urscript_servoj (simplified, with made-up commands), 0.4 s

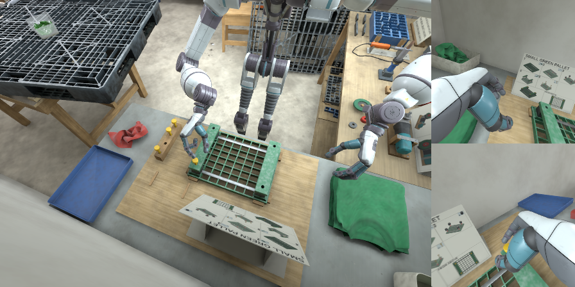R joints 22 30 -30 120 -2 -69 105, 664 -123 962, 51 53 -68, 70 -71 -3, 21, tips 22 29 153, 22 87 155, 9 54 93. L joints 53 93 -77 121 4 -15 137, 543 414 992, 32 -63 -71, -89 -46 1, 60, tips 21 -18 153, 30 -98 155, 6 -99 155. Torso joints 555. Base. Camera 1027 136 1726, -48 -23 -85, -37 93 -5
right: servoj([0.3918, 0.5311, -0.5240, 2.1001, -0.0278, -1.2077, 1.8308])
right: rq_move(210)
right: set_thumb([0.022, 0.029, 0.153])
right: set_index([0.022, 0.087, 0.155])
right: set_middle([0.009, 0.054, 0.093])
left: servoj([0.9168, 1.6216, -1.3421, 2.1159, 0.0720, -0.2703, 2.3935])
left: rq_move(126)
left: set_thumb([0.021, -0.018, 0.153])
left: set_index([0.030, -0.098, 0.155])
left: set_middle([0.006, -0.099, 0.155])
set_torso([0.555])
set_base([0.000, 0.000, 0.0000])

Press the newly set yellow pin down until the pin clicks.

right: servoj([0.3709, 0.5221, -0.5257, 2.0666, -0.0480, -1.1629, 1.8343])
right: rq_move(211)
right: set_index([0.023, 0.087, 0.155])
left: servoj([0.9167, 1.6220, -1.3427, 2.1162, 0.0705, -0.2704, 2.3949])
left: rq_move(125)
left: set_thumb([0.021, -0.017, 0.153])
left: set_index([0.030, -0.097, 0.155])
set_base([0.000, 0.000, -0.0001])
